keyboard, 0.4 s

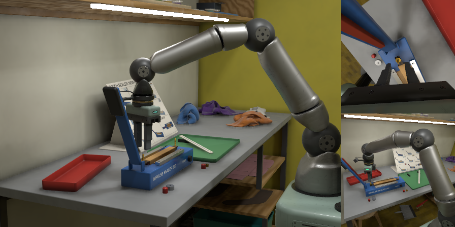R -82 324 1359, 0 100 0, -68 0 73, 33. Camera 452, 0 17 99, 100 -1 0

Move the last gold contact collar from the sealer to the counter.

> f31
